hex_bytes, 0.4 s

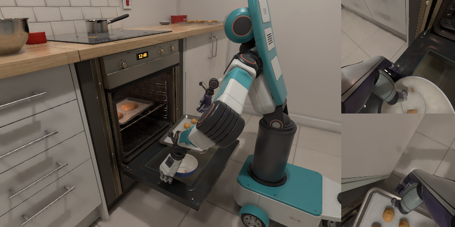R 190 664 1419, -65 59 -48, 28 77 58, 17, tips 15 31 122, 21 64 123, 4 64 123, -12 65 120, -28 66 108. L -17 681 767, 18 86 48, 77 -42 48, 49, tips 15 -16 122, 21 -82 123, 4 -78 123, -12 -80 120, -28 -84 106. Camera 734, -1 44 90, 100 3 0

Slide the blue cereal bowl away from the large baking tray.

800800800800800800CF38008008008008008008008008008008008008008008007FE7F480F800800800A8380A75A7D98008778018018327F38008008007FE819801
